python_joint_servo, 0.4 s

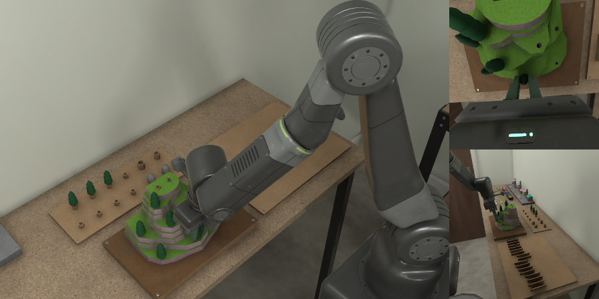R joints -49 32 107 -15 34 61, 414 255 69, 20 0 -98, 0 -100 0, 18. Torso joints 467. Base. Camera -143 697 972, 53 -50 -68, -69 -72 -1
arm.servo_j([-0.847, 0.552, 1.874, -0.270, 0.596, 1.063])
arm.gripper.move(0.018)
torso.move(0.467)
base.move(0.000, 0.000, 0.000)

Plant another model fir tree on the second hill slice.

arm.servo_j([-0.847, 0.551, 1.874, -0.268, 0.597, 1.052])
arm.gripper.move(0.033)
